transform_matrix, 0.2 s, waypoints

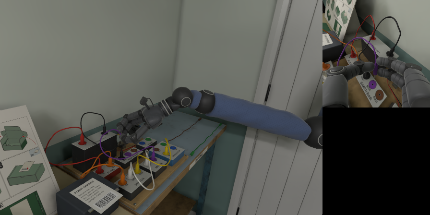R 973 -128 936, 77 29 -57, 43 -89 12, 4, tips 0 -16 159, 15 9 160, -15 13 160. Base. Camera 742 553 1304, 12 -94 -33, -98 -16 8
matrix: 0.474 0.429 0.769 0.973 0.337 -0.895 0.292 -0.128 0.814 0.121 -0.569 0.936; gripper: 0.004; thumb: 0.000 -0.016 0.159; index: 0.015 0.009 0.160; middle: -0.015 0.013 0.160
base: 0.000 0.000 0.000

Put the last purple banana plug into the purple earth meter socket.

matrix: 0.429 0.512 0.744 0.963 0.265 -0.859 0.439 -0.135 0.864 0.009 -0.504 0.903; gripper: 0.000; thumb: 0.000 -0.009 0.155; index: 0.015 0.003 0.157; middle: -0.015 0.007 0.157
